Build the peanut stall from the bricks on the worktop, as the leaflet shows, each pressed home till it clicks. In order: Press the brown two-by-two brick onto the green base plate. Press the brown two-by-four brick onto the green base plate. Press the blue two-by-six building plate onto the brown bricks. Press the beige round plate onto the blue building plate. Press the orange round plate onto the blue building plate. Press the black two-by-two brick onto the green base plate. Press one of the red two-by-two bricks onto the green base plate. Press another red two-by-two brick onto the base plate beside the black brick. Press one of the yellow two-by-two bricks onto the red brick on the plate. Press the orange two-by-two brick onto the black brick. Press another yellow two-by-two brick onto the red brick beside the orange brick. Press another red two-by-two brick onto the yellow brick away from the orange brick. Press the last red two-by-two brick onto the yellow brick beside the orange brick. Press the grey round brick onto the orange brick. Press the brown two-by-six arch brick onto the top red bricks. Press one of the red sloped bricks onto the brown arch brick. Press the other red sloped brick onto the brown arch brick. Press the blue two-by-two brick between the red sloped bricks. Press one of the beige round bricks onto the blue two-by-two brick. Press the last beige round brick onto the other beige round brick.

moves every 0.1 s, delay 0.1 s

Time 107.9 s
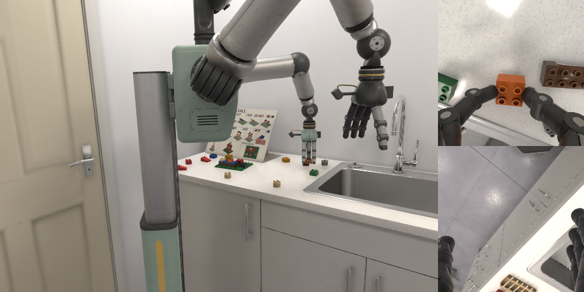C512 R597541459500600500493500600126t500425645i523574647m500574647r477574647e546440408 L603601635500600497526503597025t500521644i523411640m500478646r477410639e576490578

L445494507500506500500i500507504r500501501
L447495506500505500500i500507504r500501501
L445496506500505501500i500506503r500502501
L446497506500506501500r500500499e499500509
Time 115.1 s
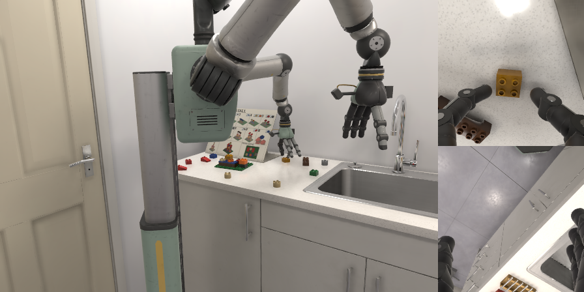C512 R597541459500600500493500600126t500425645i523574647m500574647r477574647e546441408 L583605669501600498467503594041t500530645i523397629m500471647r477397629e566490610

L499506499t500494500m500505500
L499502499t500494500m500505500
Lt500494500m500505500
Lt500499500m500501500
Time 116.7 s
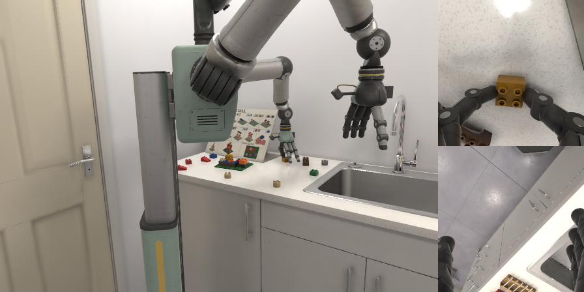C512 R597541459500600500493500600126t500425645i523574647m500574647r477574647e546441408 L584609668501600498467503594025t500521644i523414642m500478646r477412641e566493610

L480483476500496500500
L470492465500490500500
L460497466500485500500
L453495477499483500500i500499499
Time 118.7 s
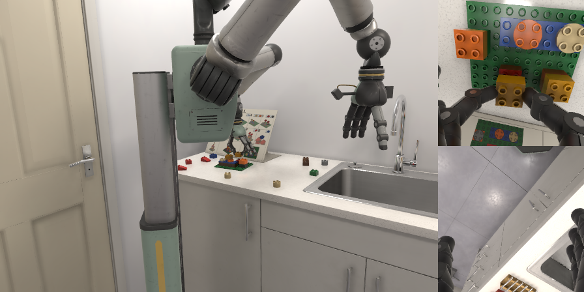C512 R597541459500600500493500600126t500425645i523574647m500574647r477574647e547441408 L521597661504600498415504552025t500521644i523418643m500478646r477416643e557478620

L502510498
L502508498
L500505499
L499503499
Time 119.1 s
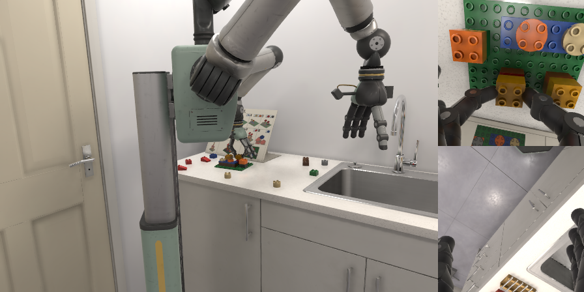C512 R597541459500600500493500600126t500425645i523574647m500574647r477574647e547441409 L521601661503600499415503552025t500521644i523418643m500478646r477416643e558480620

L498503499
L499504499
L499507499
L499508499500500499500
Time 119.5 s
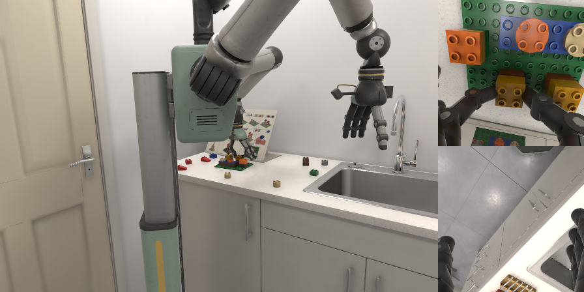C512 R596541459500600500493500600126t500425645i523574647m500574647r477574647e547441408 L521602661503600499415503552025t500521644i523418643m500478646r477416643e558481620

L499507499
L499507499
L499506499
L499504499
L499501499
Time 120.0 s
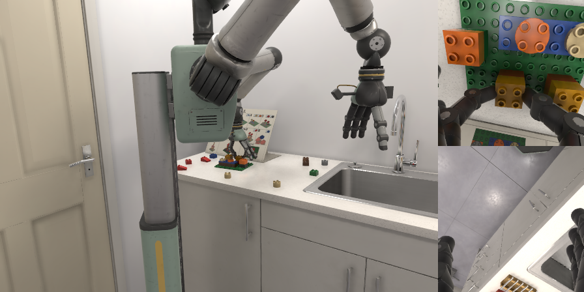C512 R597541459500600500493500600126t500425645i523574647m500574647r477574647e547441409 L521603661504600499415504552024t500520644i523418643m500478646r477416643e557482621

L499501499
hold
L499501499500500501500
hold
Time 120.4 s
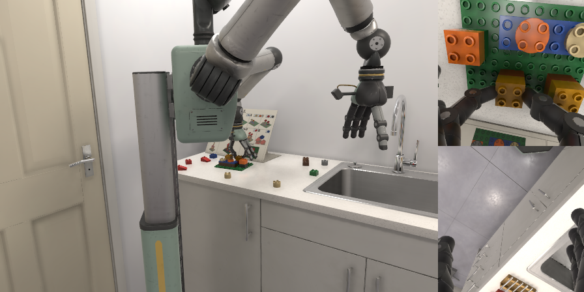C512 R597541459500600500493500600126t500425645i523574647m500574647r477574647e547441409 L521603661504600499415504552025t500520644i523418643m500478646r477416643e557482621

hold
L499500499t500480492i500501500m500532486r500497498
Lt500493498m500512497r500499499
Lt500501500i500499500m500500501r500499500
L499499499i500499500m500499500
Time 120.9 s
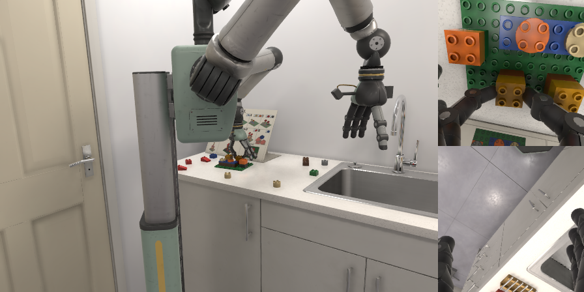C512 R597541459500600500493500600126t500425645i523574647m500574647r477574647e547441409 L521603661503600499415503552026t500522644i523419644m500478646r477417644e558482620

Lr500498499
L499498499t500500499m500500499
L498494499t500504500i500497498m500498500r500496498
L497488499t500509500i500491494m500494500r500492495
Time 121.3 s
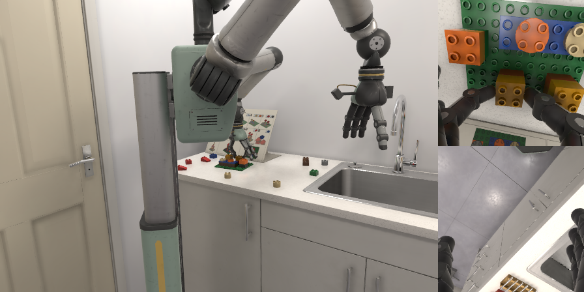C512 R597541459500600500493500600126t500425645i523574647m500574647r477574647e547441408 L521602661503600499415503552030t500523644i523417644m500475646r477415643e558482620

L489482500500501499500t500511501i500489493m500491500r500494496
L478479501t500508500i500488491m500494500r500489492
L463484502500502500500t500504500i500489491r500493495
L451490503500503500500i500491493r500489491
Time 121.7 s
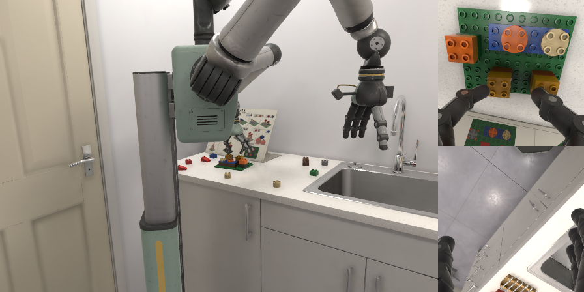C512 R597541459500600500493500600126t500425645i523574647m500574647r477574647e547441408 L515595661504600499415504553047t500533645i523406636m500468646r477407637e556478621

L446496503500503500500
L444499504500503500500i500497498
L445501504500503500500
L447502503500503500500r500496496
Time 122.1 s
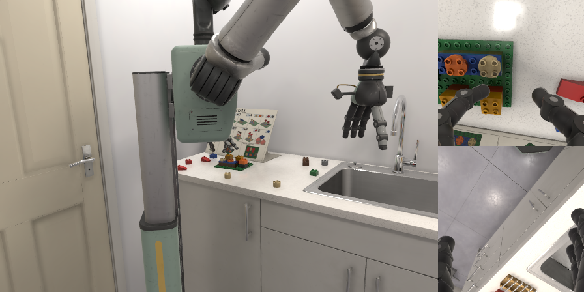C512 R597541459500600500493500600126t500425645i523574647m500574647r477574647e547441408 L492593663503600499418504557048t500533645i523398629m500468646r477401632e545481633

L445503503500503501500
L445504503500503500500
L445505503501503500500
L446506503501503500500
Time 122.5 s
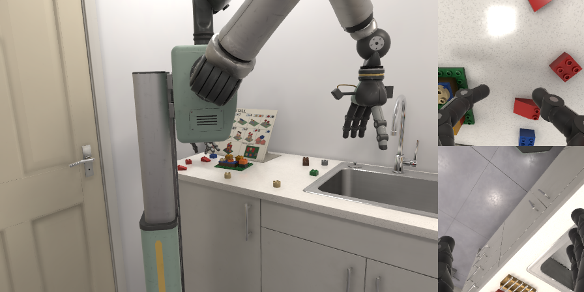C512 R597541459500600500493500600126t500425645i523574647m500574647r477574647e547441408 L468595665503600498421504561048t500533645i523398629m500468646r477401632e529486645

L446506503500503501500
L447506502500503500500
L447508503501503500500
L448509503501503500500
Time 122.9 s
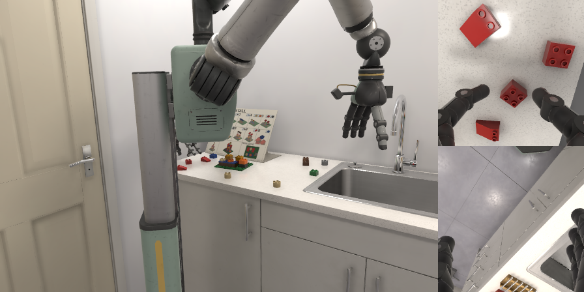C512 R597541459500600500493500600126t500425645i523574647m500574647r477574647e547441409 L445598667503600498424504565048t500533645i523398629m500468646r477401632e510492653

L459510502
L473509501500501501500
L488505500
hold
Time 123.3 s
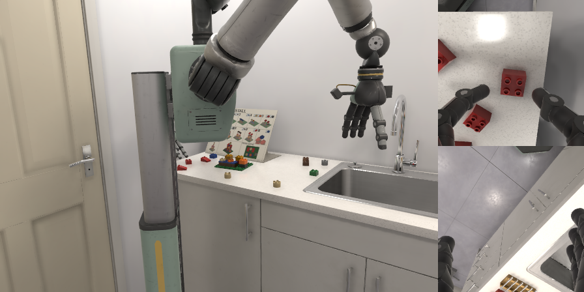C512 R596541459500600500493500600126t500425645i523574647m500574647r477574647e547441409 L430602668503600498426504567048t500533645i523398629m500468646r477401632e493497656

L500500499501500500500
hold
hold
hold
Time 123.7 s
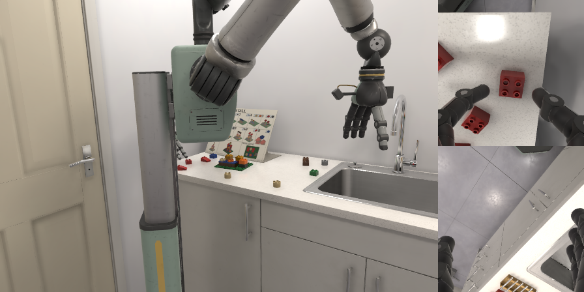C512 R597541459500600500493500600126t500425645i523574647m500574647r477574647e547441409 L430602668502600498426503567048t500533645i523398629m500468646r477401632e492498656

L499499499
L500502500500501500500t500497500m500503500r500497497
L501509501500502500500t500496500m500505500
L502512501500502500500t500496500
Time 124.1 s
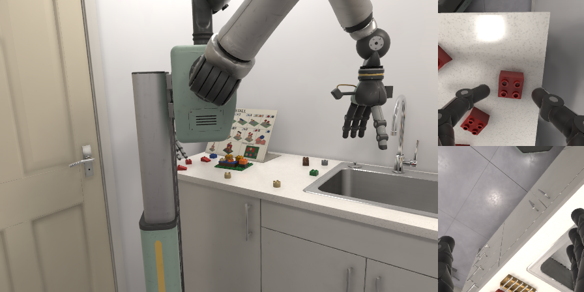C512 R597541459500600500493500600126t500425645i523574647m500574647r477574647e547441409 L430603668502600498426503567046t500532645i523398629m500469646r477401632e492498656

L500511500t500496500m500505500
L499507499t500496500m500505500
L499504499t500496500m500505500
Lt500496500m500505500
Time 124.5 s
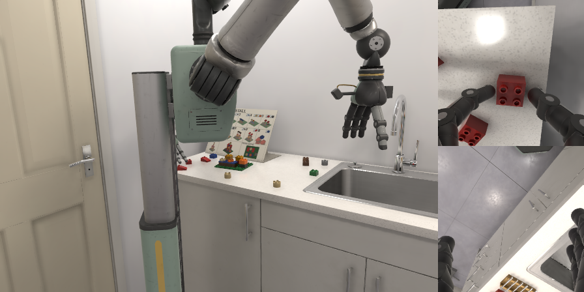C512 R597541459500600500493500600126t500425645i523574647m500574647r477574647e547441409 L431608669502600498427503568035t500528645i523398629m500475646r477401633e491498656

Lt500496500m500505500
Lt500496500m500505500
Lm500506498
Lt500486495i500502502m500522491r500499499
L503494499t500476490i500506505m500535481r500502501
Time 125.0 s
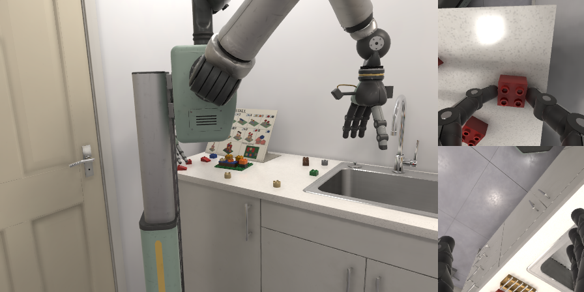C512 R597541459500600500493500600126t500425645i523574647m500574647r477574647e547441409 L431608669502600498427503568028t500525645i523398629m500479647r477401633e490498656

L511483499500499500500t500473488i500508506m500538479r500505504
L525477499500498500500t500473488i500507506m500538479r500505504
L539478499500497500500i500506505r500503502
L548481499500496499500i500507504r500502502
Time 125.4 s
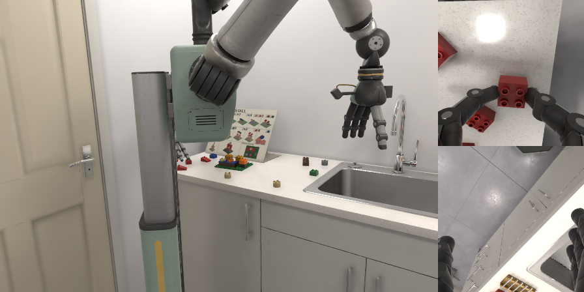C512 R596541459500600500493500600126t500425645i523574647m500574647r477574647e547441409 L436603669502600498426503567025t500523644i523405635m500481645r477408638e498496655

L549486499500496499500r500502501
L551489499500496499500e547487486
L551491499499496500500e546489483
L551492499499496500500
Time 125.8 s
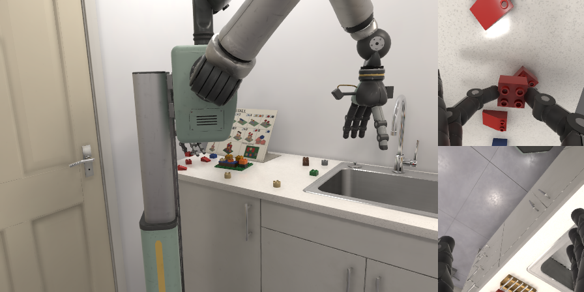C512 R597541459500600500493500600126t500425645i523574647m500574647r477574647e547441409 L458596669503600499422503563025t500523644i523415643m500481645r477413641e517489651

L551492499500497499500
L552493499500497499500
L552493500500496499500
L552494499499496499500
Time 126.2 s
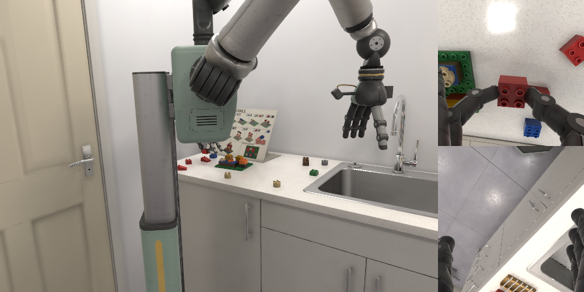C512 R597541459500600500493500600126t500425645i523574647m500574647r477574647e547441409 L481594669503600499419503559025t500523644i523417643m500481645r477415643e535483642

L551494499499496500500
L545496499500496500500
L533498499
L519500499500499499500
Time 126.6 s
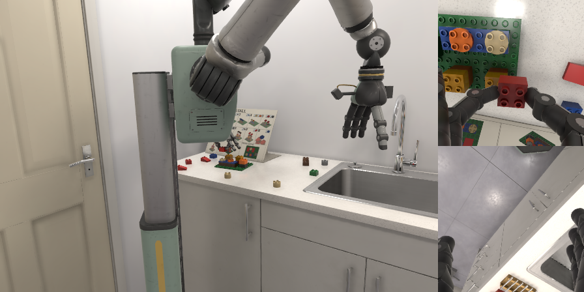C512 R597541459500600500493500600126t500425645i523574647m500574647r477574647e547441409 L503592669503600498415504553025t500523644i523417643m500481645r477415643e547478631

L507501499
L500501500
hold
hold
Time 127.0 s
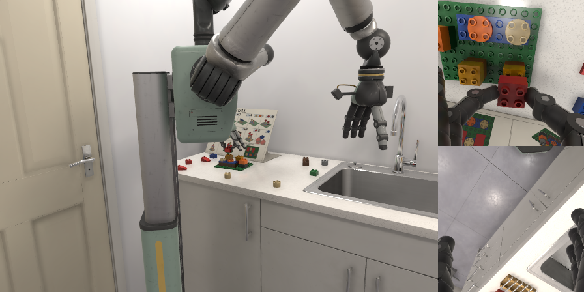C512 R597541459500600500493500600126t500425645i523574647m500574647r477574647e546441408 L508592669504600498415504552025t500523644i523417643m500481645r477415643e549477629

hold
L500506498501500501500
L500511498502500502500
L500509498
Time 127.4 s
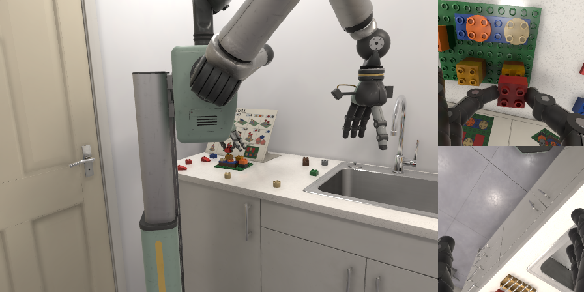C512 R597541459500600500493500600126t500425645i523574647m500574647r477574647e547441409 L508594669503600499415503552025t500523644i523417643m500481645r477415643e549478629

L499504499
L499503499
L499503499
L499505499
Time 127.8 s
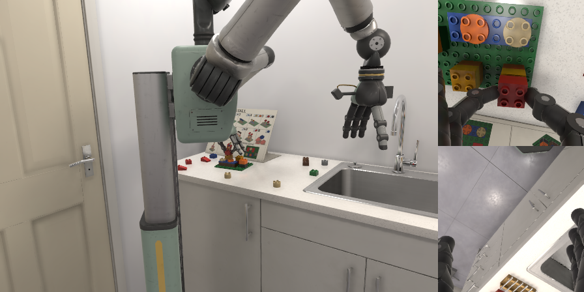C512 R597541459500600500493500600126t500425645i523574647m500574647r477574647e547441409 L508597669502600500415502553025t500523644i523417643m500481645r477415643e550480628

L499507499
L499508499499500499500
L499507499
L500507499
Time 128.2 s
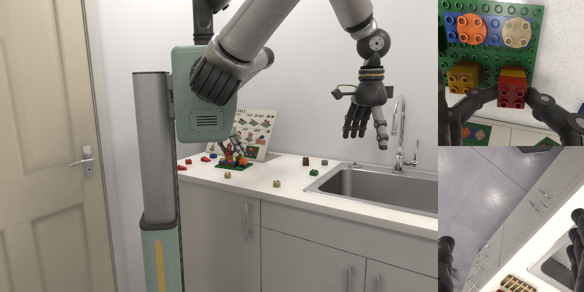C512 R597541459500600500493500600126t500425645i523574647m500574647r477574647e547441409 L508598669503600500415502553025t500523644i523417643m500480645r477415643e549481629

hold
L500504499500500500500
L500501499
hold
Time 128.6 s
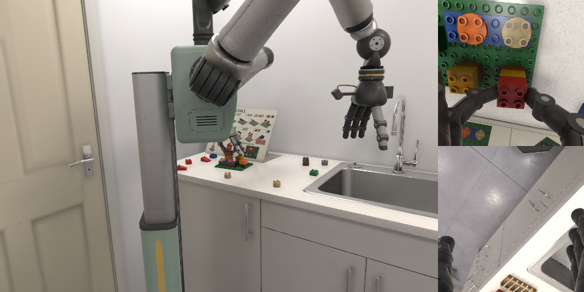C512 R597541459500600500493500600126t500425645i523574647m500574647r477574647e547441409 L508598669503600500415502553025t500523643i523417643m500480645r477415643e549481629

hold
L499501499500500500500
hold
Lt500480493i500496497m500531486r500497498
Lt500493498i500498499m500511497r500499499
L500500499t500501500i500499500m500500501r500499500
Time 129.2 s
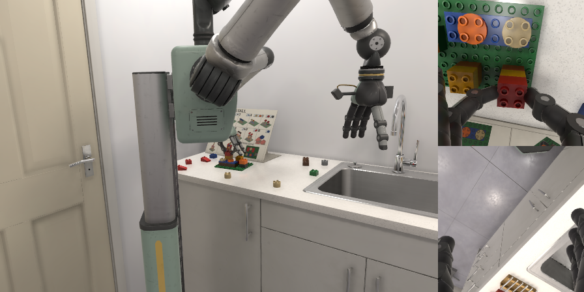C512 R597541459500600500493500600126t500425645i523574647m500574647r477574647e547441409 L508598669502600500415502552025t500523644i523417644m500480646r477416643e550481629

Lm500499500
L499500499r500498499
L499499499t500500499m500500499
L499498499t500503500i500497498m500497500r500497498
L499493499t500508500i500492495m500491500r500492495
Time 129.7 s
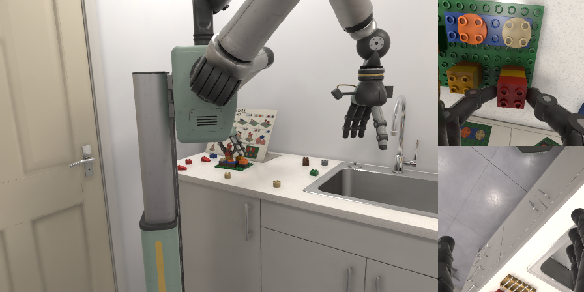C512 R597541459500600500493500600126t500425645i523574647m500574647r477574647e547441409 L508598669502600500415502552030t500525644i523416643m500478646r477415643e550481629

L498487499t500510501i500487491m500490500r500493496
L490481499500503500500t500507501i500487491m500493500r500489492
L479480500500508500500t500503501i500491493r500493495
L463486502500514500500r500492494
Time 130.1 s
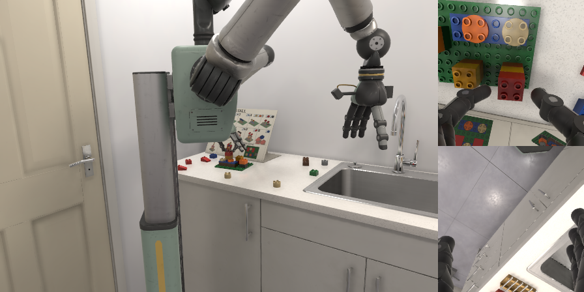C512 R597541459500600500493500600126t500425645i523574647m500574647r477574647e547441409 L507593669502600500416502554047t500533644i523405636m500469646r477408638e550478628

L450496504500519500500i500495496r500493494
L444504505500521500500
L445509505500521500500r500496496
L446511504500521500500i500498498
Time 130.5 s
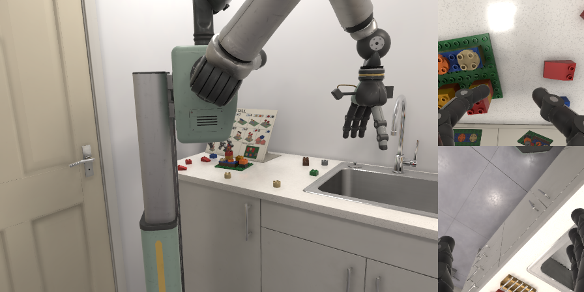C512 R597541459500600500493500600126t500425645i523574647m500574647r477574647e546441408 L488591671502600499432502574048t500534645i523399631m500468646r477401632e540482637

L446512504500522500500r500496496
L447514503500521500500i500498498r500497498
L449516503501520500500i500497497
L462516502501515500500r500497497
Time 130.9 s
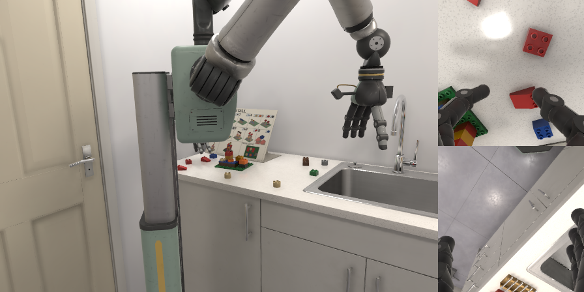C512 R597541459500600500493500600126t500425645i523574647m500574647r477574647e547441408 L465596673501600497459503591048t500534645i523400631m500468646r477400632e523490649

L475514501500509500500
L488508500500504500500
hold
hold
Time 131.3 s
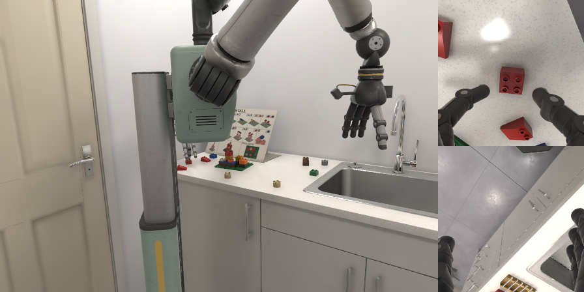C512 R596541460500600500493500600126t500425645i523574647m500574647r477574647e547441409 L453602674502600497474504596048t500534645i523399631m500468646r477398629e512495653

hold
L499506499t500498500i500498498m500501500
L498512499t500495500m500504500
L498513499
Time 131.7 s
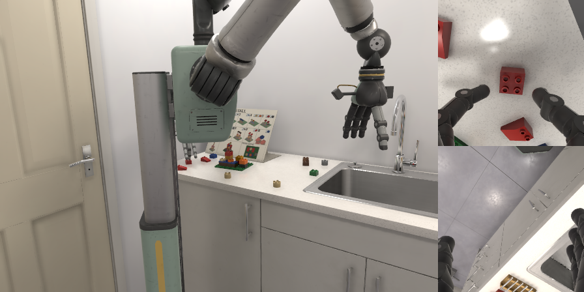C512 R597541459500600500493500600126t500425645i523574647m500574647r477574647e547441409 L453603674501600497474503596048t500533645i523400631m500468646r477397629e512495653

L499510499t500495500m500504500
L500505499t500495500m500504500
L500502499t500495500m500504500
Lt500495500m500504500
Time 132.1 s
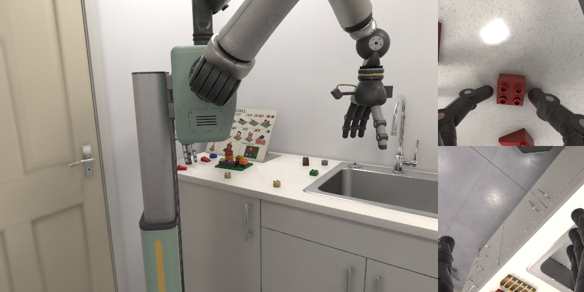C512 R597541460500600500493500600126t500425645i523574647m500574647r477574647e547441409 L453608674501600497474503596038t500528645i523400632m500473646r477397629e510496653

Lt500495500m500504500
Lt500495500m500504500
Lt500498500m500500501
L501497498500501500500t500491497i500499499m500515496r500502502
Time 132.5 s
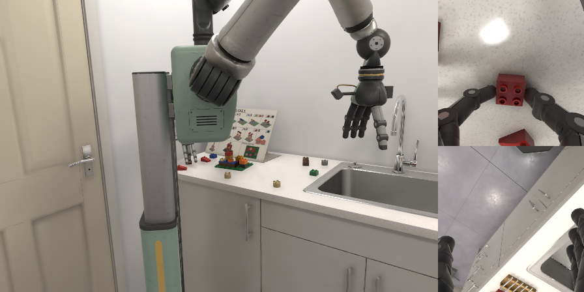C512 R597541459500600500493500600126t500425645i523574647m500574647r477574647e547441409 L453608674501600497474503596029t500523645i523400632m500476646r477397629e510496653

L509489497500504500500t500481492i500501501m500530487r500506505
L519480495501507500500t500473487i500505504m500540478
L531476493501510500500i500506505r500506505
L541476491500513500500t500473487i500507505m500539478r500506505
